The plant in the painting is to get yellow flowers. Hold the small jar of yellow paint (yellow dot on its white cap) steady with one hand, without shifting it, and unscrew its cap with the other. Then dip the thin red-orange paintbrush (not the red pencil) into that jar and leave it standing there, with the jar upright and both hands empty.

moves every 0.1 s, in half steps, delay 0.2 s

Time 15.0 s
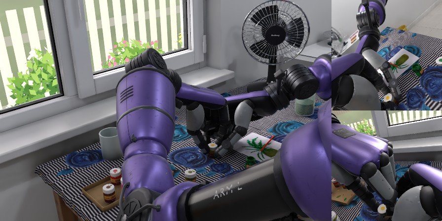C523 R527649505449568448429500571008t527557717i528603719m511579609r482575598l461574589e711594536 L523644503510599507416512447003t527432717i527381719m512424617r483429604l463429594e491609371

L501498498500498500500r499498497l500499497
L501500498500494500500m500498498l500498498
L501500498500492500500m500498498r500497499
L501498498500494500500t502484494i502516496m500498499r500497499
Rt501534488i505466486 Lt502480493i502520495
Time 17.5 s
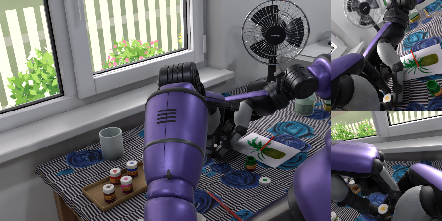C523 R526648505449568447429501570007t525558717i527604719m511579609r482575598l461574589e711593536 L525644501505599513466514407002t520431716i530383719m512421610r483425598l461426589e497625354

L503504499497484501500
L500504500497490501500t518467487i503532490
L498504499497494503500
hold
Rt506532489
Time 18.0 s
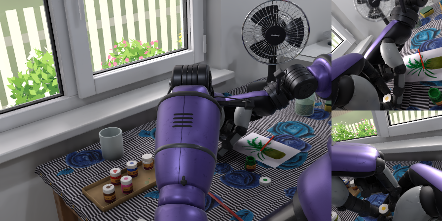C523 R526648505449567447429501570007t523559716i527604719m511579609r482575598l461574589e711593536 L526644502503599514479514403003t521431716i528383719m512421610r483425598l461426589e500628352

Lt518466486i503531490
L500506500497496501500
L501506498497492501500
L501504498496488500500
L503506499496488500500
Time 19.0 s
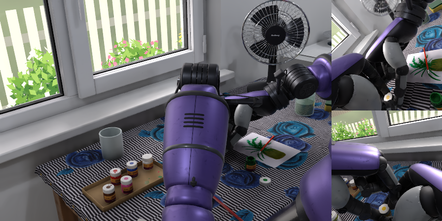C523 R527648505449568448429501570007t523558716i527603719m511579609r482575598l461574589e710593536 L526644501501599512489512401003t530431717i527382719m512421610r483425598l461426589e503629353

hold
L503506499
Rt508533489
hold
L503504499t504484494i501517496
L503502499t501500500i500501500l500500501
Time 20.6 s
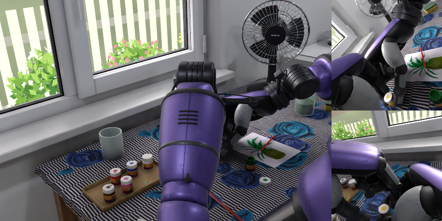C523 R527649506448568448429500571007t526558717i528602718m511579609r482575598l461574589e711594536 L525644501502599511476511404034t527458717i526373719m511423625r483428608l462431600e499626354

L503498503501534498500i500493501m500500502r500500504l501500503
L503498503501534498500t500499500
L506498502501530498500m500500502r500499502
L506500502499524497500
L506500502498516499500i501493501
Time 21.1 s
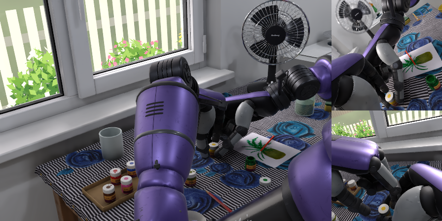C523 R527649506447568449430500571007t527558717i528602718m511579608r482575598l461574589e712595535 L524643502506599512448513416030t526454717i525371719m511424629r483430615l463432605e492619357

hold
hold
L509502499
hold
Li501494501
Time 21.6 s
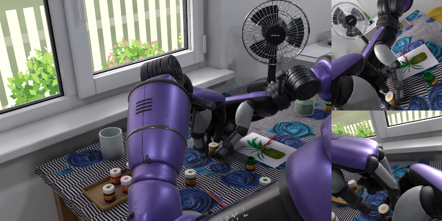C523 R527649506447568448430500571007t527558717i528602718m511579608r482575598l461574589e712595535 L524643502507599511443513419030t526454717i526371719m511424630r483430615l463431605e491618359

Rt503534488i506468487
hold
hold
Lt500496500i500506500
L507502498i500512500
Li500513499
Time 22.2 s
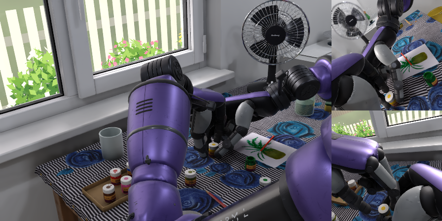C523 R527649506448568448430500571007t527558717i529602719m511579608r482575598l461574589e712595535 L524643502507599511443513419030t526454717i527371720m511424630r483430615l463431605e491618358

L501502496t500497500i500503499m500500499l500500499
Lt501487497i502512497m500500496r500499496l500500496
Lt502475493i503524493m500501494r500500495l501500495
Lt503470490i505532490m500501494r500500495l501499496
Li504527491m500500494r499500495l501499496
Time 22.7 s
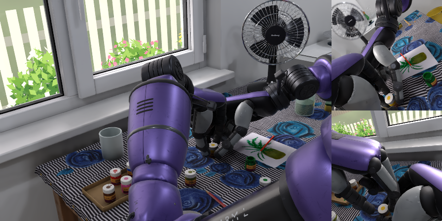C523 R527649505448568448429500571007t527558717i529602719m511579609r482575598l461574589e711594535 L524643502507599511442513419006t527437714i527385718m511424626r483429612l463431601e491618359

Lt501485495i502521494m500500497r500500497
L501502496t500495499i500507499m500500501r500500501l500501501
L501500496t500501500i500499500m500500504r500500503
Lt500503500i500498500l500501502
Lt500505500i500498499
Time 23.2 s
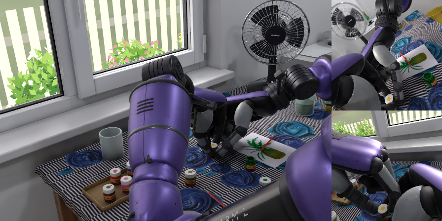C523 R527649505449568448429500571007t527558717i529602719m511579609r482575598l461574589e711594535 L525643502507599511442513419005t527436714i527384718m512425622r483430609l463431599e492618359

L501498498500502500500t500505501i500498500
L501498498503504499500t500514502i500494500m500500503r500500503l501500502
L499496497503506497500t500516503i500492501m499500504r500500504l501500503
L498492495506510496500t499514502i499491501m499499504l501500503
L498492495507510494500t499508501i499492501r500500502l500500502
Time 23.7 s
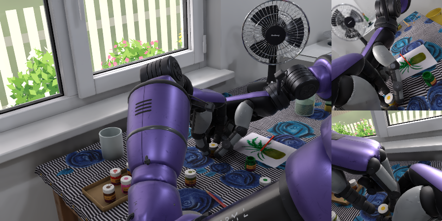C523 R527649505448568448430501571007t527558717i529602719m511579609r482575598l461574589e711594536 L524643502508599512441514421020t527448716i527379718m512425626r483430612l463432601e491618358

L495496496504508495500i500497501
L497498497503504497500m500500501l500500501
Li500503500
Lt500501500i499506499
hold
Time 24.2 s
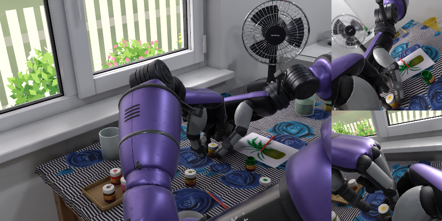C523 R527649505449568448429501571007t527558717i529602719m511579609r482575598l461574589e711594536 L523642502513598516436521426035t526459717i527371720m511424629r483430615l462432604e491619356

hold
Li500502500
Lt500499500i500501500
L502500501497500501500t501490499i501509499m500500498r499500498l501499498
L502502501t500497500i500503500m500500501r499500500l501500500
L502504501t501492499i501508499m500500499r500500499l501500499
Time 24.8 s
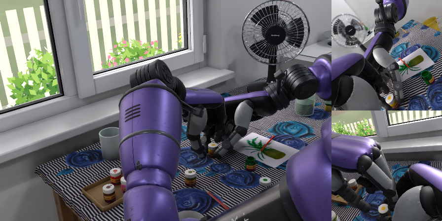C523 R527649505449569448429501571007t527558717i529602719m511579609r482575598l461574589e711594536 L524642502513598516436521426034t526459717i526375719m511424630r483430615l462432604e491619356

L502506501499500502500t500498500i500503499m500500497r500499497l500500498
L502506501t500497500i500505499m500500495r500499496l500499496
L502506501t499506501i499499501m500500503r500500502l500500502
Lm500500504
L499502497
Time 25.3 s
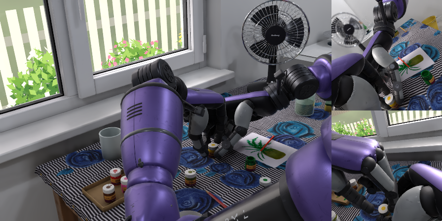C523 R527649505449569448429501571007t527558717i529602719m511579609r482575598l461574589e711594536 L524643502512598515436519426022t527451717i527381718m511424626r483429612l462431601e491618358

Li499500500r500500501
hold
Lt501495500i500501499
hold
Lt500496500i500501500
Lt500497500i500499500
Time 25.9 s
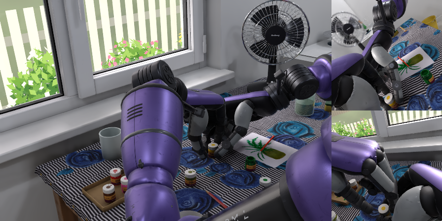C523 R527649505449568448429501571007t527558717i529602719m511579609r482575598l461574589e711594536 L524644502512598515436519426028t526456717i526379720m511424629r483430615l462432604e491618358

Lt500497500
Lt500497500
Lt500497500
Lt500497500
Lt500497500
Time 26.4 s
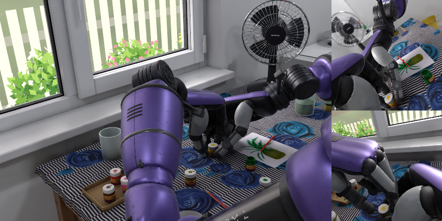C523 R527649505449568448429501571007t527558717i529602719m511579609r482575598l461574589e711594536 L524644502512598515436519426022t527449717i527379719m511424629r483430615l462432604e491618358

Lt499497500
hold
Lt500497500
hold
Lt500498500
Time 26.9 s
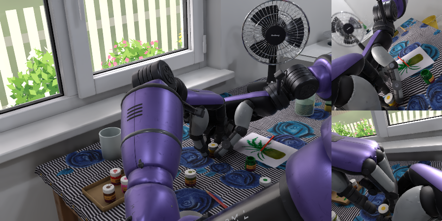C523 R527649505449568448429501571007t527558717i529602719m511579609r482575598l461574589e711594536 L524644502512598515436519426017t526444717i527379719m511424629r483430615l462432604e491618358

Lt500498500
Lt500498500
Lt500498500
Lt500498500
Lt500498500
Lt500498500
Lt499498500
Lt499498500
Lt500498500
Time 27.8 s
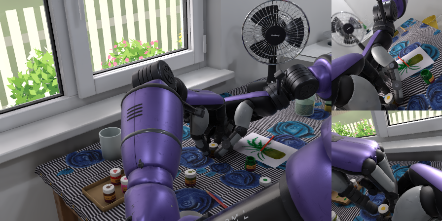C523 R527649505449568448429501571007t527558717i529602719m511579609r482575598l461574589e711594536 L524644502512598515436519426010t527438717i527379719m511424629r483430615l462432604e491618358

Lt500498500
Lt500498500
Lt500498500
Lt500498500
Lt500498500
Lt500498500
Lt500502500
Lt500498499i500504500m500500499r500500498l501500499
Lt501492497i501509498m500501494r500500495l501499495
Lt501489496i501512497r500500495
Lm500500494r500500495l501499496
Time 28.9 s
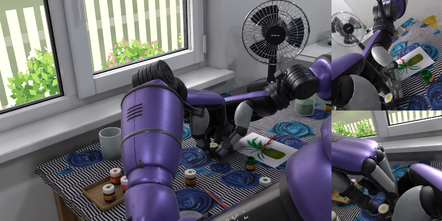C523 R527649505449568448429501571007t527558717i529602719m511579609r482575598l461574589e711594536 L524644502512598515436519426006t527434717i527379719m511424629r483430614l463432603e491618358

Lt501490497i501510498m500500494r500499495l501499496
Lm500500494r500499495l501499496
Lm500500495r500499495l501499496
Lm500500495r499499495l500499496
Lm500499495r499499495l500499496
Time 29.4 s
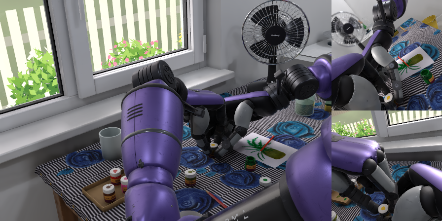C523 R527649505449568448429501571007t527558717i529602719m511579609r482575598l461574589e711594536 L524644502512598515436519426003t527433716i527381719m511425618r483429606l463430596e491618358

Lm500499496r499499496l500499496
Lm500498497r500498497l500499497
hold
Lm500498498r499497499l500499499
hold
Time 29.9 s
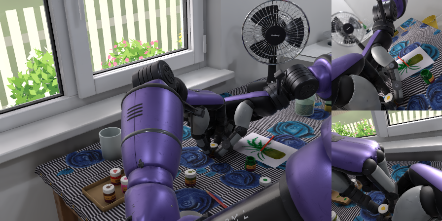C523 R527649505449568448429501571007t527558717i529602719m511579609r482575598l461574589e711594536 L524644502512598515436519426004t527432717i527381719m511423611r483427599l462427589e491618358

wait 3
Lt501493498i501507499m500500502r500501502l500501502
Lt500504500i500496500m500501504r500501503l500501503
Lt498505500i502496500m500501505r500501504l501501503
Lt490502500i509498500m500500504r500501504l501501503
Lt483496500i516503500m500500504r500501503l501501503
Lt481491500i518507500r500500503
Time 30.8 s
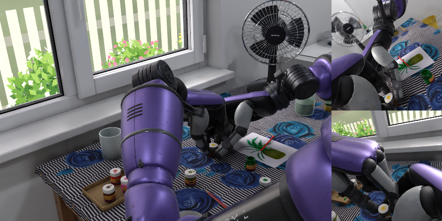C523 R527649505449568448429501571007t527558717i529602719m511579609r482575598l461574589e711594536 L524644502512598515436519426010t523436717i531378719m511422615r482427603l461428593e491618358

Lt488490500i512508500m500500503l501500502
Lt498489499i503510499r500500502
Lt507486498i496514497m500500502l501500501
Lt510484497i493517496r500500502
Lt512488498i495513497l500500501
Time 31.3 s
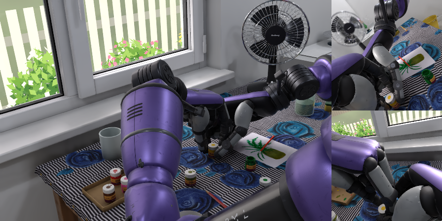C523 R527649505448569449430500571007t527558717i529602718m511579609r482575598l461574589e711595535 L524644503512598515437519425000t507427718i547385719m511422619r482427607l462429596e491618358

Lt511490498i495510497m500500501
Lt512491497i495509497
Lt513491497i493509497
Lt515492496i492510496m500500501r500501501
Lt516491495i491511496l501500501
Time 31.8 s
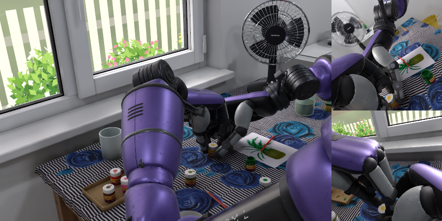C523 R527649505448569449430500571007t527558717i529602718m511579609r482575598l461574589e711595535 L524644503511598515436519425000t512426717i541385719m511422620r482427608l461429597e491618358

Lt516489495i491512496
Lt515487495i493513496
Li496514497
Lt504502500i497499500
Lt502505500i499496500
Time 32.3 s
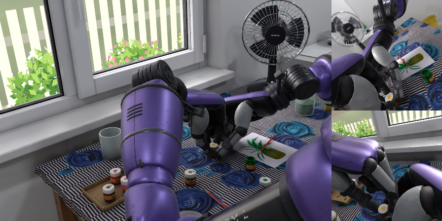C523 R527649505449569448429500571007t527558717i529602718m511579609r482575598l461574589e711594536 L524644502511598515436519425003t526431717i527381718m511422621r482428609l462429598e491618358

Lt501506500i500496500
Lt494503500i505497500
Lt484498500i514500500
Lt479492500i520506500
Lt482490500i517508500
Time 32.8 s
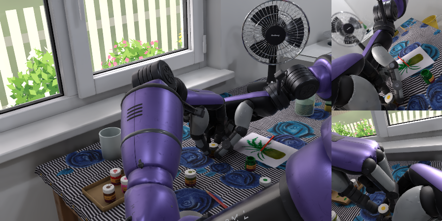C523 R527649505449568448429501571007t527558717i529602718m511579609r482575598l461574589e711594536 L524644502512598515436519425010t524437717i529378719m511422621r482428609l462429598e491618358

Lt493489500i507509500
Lt504487498i499512498
Lt510484497i494516497
Rt503535488i504469488 Lt512487498i494513497
Lt511489498i495511497
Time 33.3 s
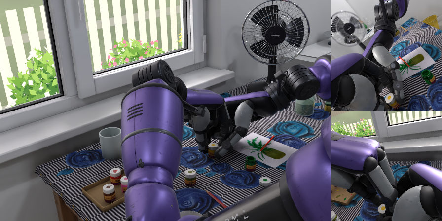C523 R527649505448569449430500571007t528557717i529602718m511579609r482575598l461574589e711595535 L524644503512598515437519425000t506427718i547386719m511421621r482428609l462429598e491618358

Lt511490497i495510497
Lt513491497i494509497
Lt515491496i492509496
Lt516491495i491510496
Lt516490495i491511496
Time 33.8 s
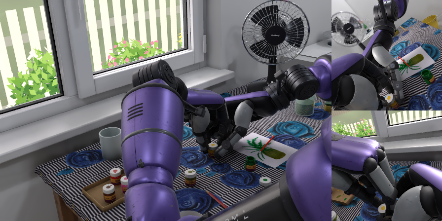C523 R527649505448568449429500571007t527558717i528602718m511579609r482575598l461574589e711595535 L524644502511598515436519425000t513427717i539384719m511422621r482428609l462429598e491618358

Lt515488495i493513496
Lt513486495i495514497
Lt507486495
Lt504493497i500508498
Lt502502500i500499500
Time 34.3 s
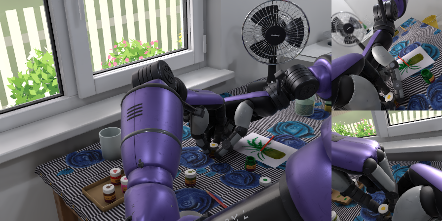C523 R527649505449568448429500571007t527557717i528602718m511579609r482575598l461574589e711594536 L524644502511598515436519426003t527431716i526381719m512422621r482428609l462429598e491618358

Lt502506500i499495500
Li499496500
Lt500503500i500497500
Lt498501500i501498500
hold
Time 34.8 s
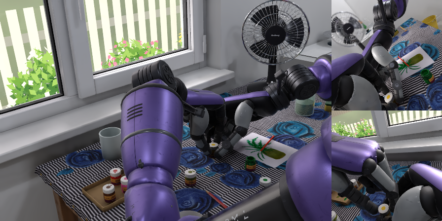C523 R527649505448568448429500571007t527558717i528602718m511579609r482575598l461574589e711594535 L524644502512598515436519425011t529437716i525378719m512422621r482428609l462429598e491618358

Lt500501500i500502500
Lt499509501i500508501m500502506r500501503l500501502
Rt502535488 Lt499511502i500510501m499502507r500500504l501503505
Lt499503501i501500500m499501507r500501506l501502506
Lt500497500i500498499r500501504l501501504
Lt500495500
Lt500496500i500499500
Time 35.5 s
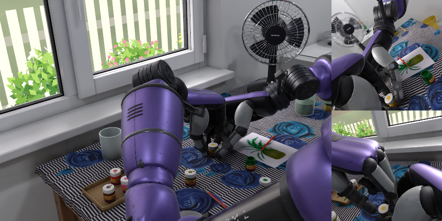C523 R527649505448568448429500571007t527558717i528602718m511579609r482575598l461574589e711594535 L524644502512598515436519426016t526445718i527380720m511424629r483429615l462431604e491618358

Lt500497500
Lt500497500
Lt500497500
Lt500497500
Lt500497500
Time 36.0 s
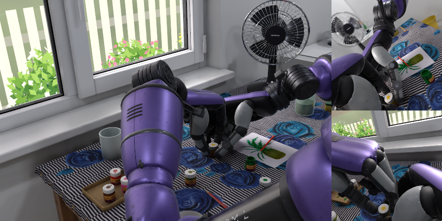C523 R527649505448568448429500571007t526558717i528602718m511579609r482575598l461574589e711594535 L524644502512598515436519426011t527439718i527379720m511424630r483429616l462432604e491618358

hold
Lt499497500
hold
Lt500497500
Lt500497500
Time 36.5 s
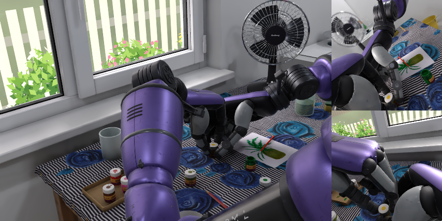C523 R527649505448568448429500571007t526558717i528602718m511579609r482575598l461574589e711594535 L524644502512598515436519426007t526434718i527379720m511424630r483429616l462432604e491618358

Lt500499499i500504499
Lt501494497i501509498m500500496r500500496l501499496
Lt501489496i501513497m500501494r500500495
Lm500501494r500500495l502499496
Li501512498m500500494r500500495l501499496
Lt501492498i501509499m500500494r500499495l501499496
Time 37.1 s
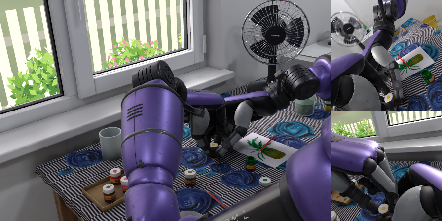C523 R527649505448568448429500571007t526558717i528602718m511579609r482575598l461574589e711594535 L524644502512598515436519426004t526433717i527381719m511424625r483429611l463431600e491618358

Lt500496499i500505499m500500495r500499495l500499496
Lt500497499i500504499m500500495r500499495l500499496
Lm500500495r499499495l500499496
Li501505499m500499496r499499496l500499496
Lm500498497r499498497l500499497
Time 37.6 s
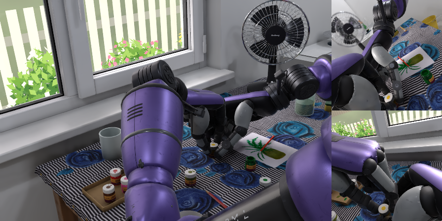C523 R527649505448568448429500571007t526558717i528602718m511579609r482575598l461574589e711594536 L524644502512598515436519426005t526433717i526380719m511424615r483428603l462428593e491618358

hold
Lr500497499
hold
Rt502535487
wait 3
Lt501489497i501511498m500500502r500500501l500500501
Lt500502500i500498500m500500504r500501503l500501503
Lt499505500i501495500m500500505r500501504l501501504
Lt493504500i507496500m500500504r500501504
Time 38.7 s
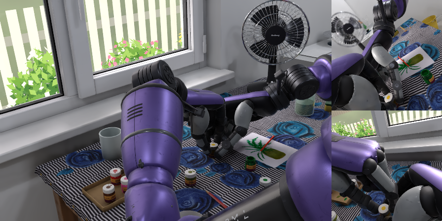C523 R527649505448568448429500571007t526558717i528603719m511579609r482575598l461574589e711594536 L524644502512598515436519426005t526433717i526381719m511422613r483425600l461427591e491618358

Lt485499500i515501500m500500504r500501503l501500503
Lt480492500i519506500r500501503
Lt484490500i515508500m500500503r500500503l501501502
Lt495489499i505509499l501501502
Lt505487498i497513498m500500502r500500502
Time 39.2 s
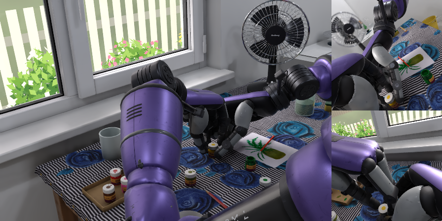C523 R527649505448568448429500571007t526558717i528603719m511579609r482575598l461574589e711595535 L524644502512598515436519426006t510434717i543380719m511422619r483427606l462429596e491618357

Lt511484498i494517497l500500501
Rt501534488 Lt513488499i494513497m500501502r500500501
Lt512490499r500500501
Lt512490498i495509497l501500501
Lt513491497i494509497
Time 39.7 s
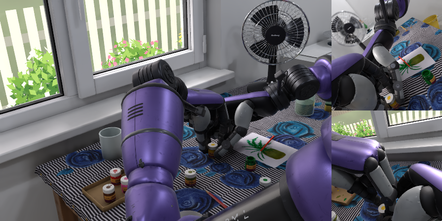C523 R527649505448569449430500571007t527558717i528603719m511579609r482575598l461574589e711595535 L524643503512598515437519425000t507426718i545388720m511421622r483427609l462430598e491618358

Lt515492496i492509496r500500501
Lt516492496i491510497
Lt517490496i491511497m500500501
Lt515489496i493513497
Lt512487495i495514496
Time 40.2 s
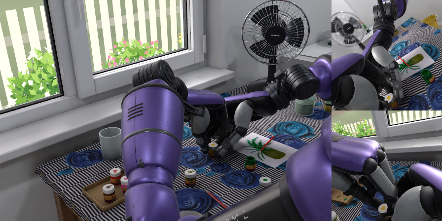C523 R527649505449568448429500571007t526558717i528603719m511579609r482575598l461574589e711594536 L524644503511598515436519425000t516429717i536383719m511423623r483427610l463430599e491618358

Lt506503500i497499500
Lt503505500i498496500
Lt503506500i499495500
Lt497504500i503496500
Lt487500500i512499500
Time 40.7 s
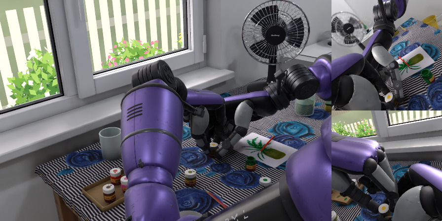C523 R527649505449568448429500571007t526558717i528603719m511579609r482575598l461574589e711594536 L524644502512598515436519426006t527434717i526379720m511423624r483427610l463430599e491618358

Lt479494500i519504500
Lt480489500i519508500
Lt489489499i510509499
Lt501488499i500511499
Lt509485498i495516497
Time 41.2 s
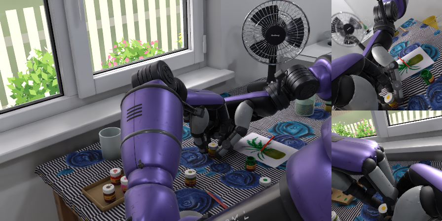C523 R527649505448568448429500571007t526558717i528603719m511579609r482575598l461574589e711594535 L524644502512598515436519426003t506432718i546382720m511423624r483427610l463430599e491618358

Lt512483497i494517496
Lt512488499i495511497
Lt512490498i495510497
Lt513491497i494509497
Lt514491497i492509497
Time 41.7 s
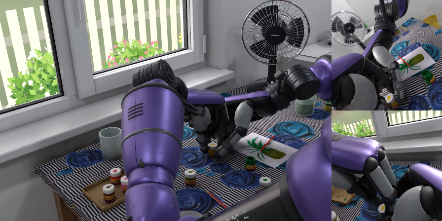C523 R527649505448569449430500571007t527558717i528603719m511579609r482575598l461574589e711595535 L524643503511598515437519425000t508426718i545388720m511422624r483427610l463430599e491618358

Lt515492496i491509496
Lt516491496i491510496
Lt516490495i492512496
Lt514488496i494513497
Lt512486495
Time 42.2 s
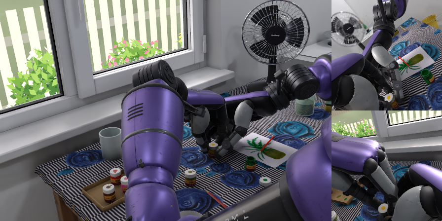C523 R527649505449568448429500571007t526558717i528603719m511579609r482575598l461574589e711594536 L524644502511598515436519426001t518430717i532382719m511423624r483427610l463430599e491618358

Lt505491497i500510498
Lt502501499i500501499
Lt501507500i499495500
hold
hold
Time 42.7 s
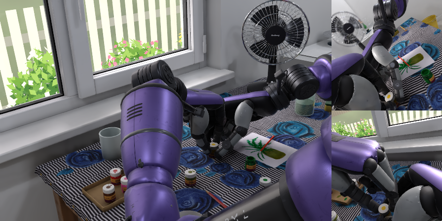C523 R527649505449568448429500571007t526558717i528603719m511579609r482575598l461574589e711594536 L524644503511598515436519425004t527432717i526380719m511423624r483427610l463430599e491618358

Lt499502500i501497500
Lt498501500
Lt500501500i500501500
Lt500507501i500506501m500500503r500501502l500500501
Lt500511501m499500504r500503505l501502505
Lt499509501i500508500m499500504
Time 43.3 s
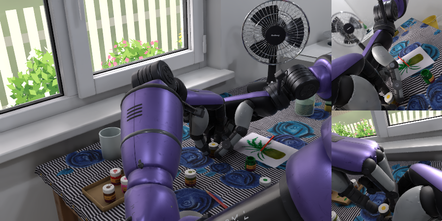C523 R527649505448568448430500571007t526558717i528603719m511579609r482575598l461574589e711594535 L524644502512598515436519425012t527439717i526378719m511423624r483427610l463430599e491618357

Lt499497500i500501499m500500504r499501503
Lt500495500l500500501
Lt500495500
Lt500497500
Lt500497500
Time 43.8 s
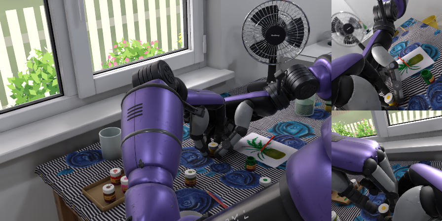C523 R527649505449568448429501571007t526558717i528603719m511579609r482575598l461574589e711594536 L524644502512598515436519426015t526443718i526380720m511424630r482430616l463432604e491618358

Lt500497500
Lt500497500
Lt500497500
Lt499497500
Lt499497500
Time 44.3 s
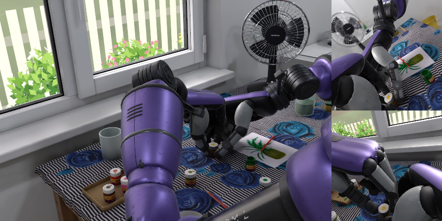C523 R527649505449568448429501571007t526558717i528603719m511579609r482575598l461574589e711594536 L524644502512598515436519426011t527438718i526380720m511424630r482430616l463432604e491618358

Lt500497500
Lt500497500
Lt500497500
Lt500497500
Lt501498499i501505499m499500499r500500499
Lt501494497i502510498m500500495r500499495l501499496
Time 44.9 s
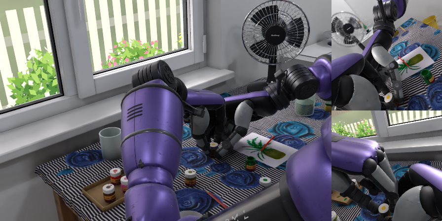C523 R527649505449568448429501571007t526558717i528603719m511579609r482575598l461574589e711594536 L524644502512598515436519426006t526434718i526380720m511424630r482430616l463432604e491618358

Lt501489496i502515497m500501494r500500495
Lm500501494r500500495l501499496
Li501513497m500500494r500499495l501499496
Lm500500494r500499495l501499496
Lm500500495r500499495l501499496
Lm500500495r500499495l500499496
